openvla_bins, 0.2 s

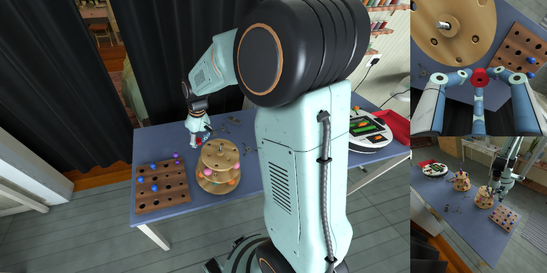R -30 15 692, -1 66 75, -98 14 -13, 28, tips 0 -21 146, 20 12 146, -19 11 146. Base. Camera 745, 0 -67 -74

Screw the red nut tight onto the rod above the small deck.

164 129 113 127 112 113 24 128 128 128 128 128 128 128 128 128 128 128 128
